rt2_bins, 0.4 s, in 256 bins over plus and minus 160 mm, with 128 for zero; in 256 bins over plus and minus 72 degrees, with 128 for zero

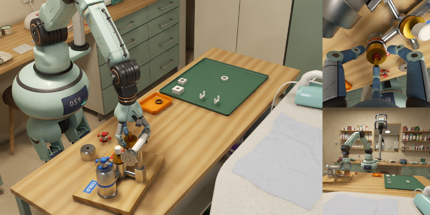R 534 -157 117, 0 0 -100, -85 -53 0, 56, tips 0 -36 146, 31 18 146, -31 18 146. Base. Camera 1333 -1040 996, -51 67 -54, 81 59 -2

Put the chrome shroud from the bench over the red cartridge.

0 122 126 168 128 128 130 133 128 123 128 132 130 128 124 131 128 128 128 128
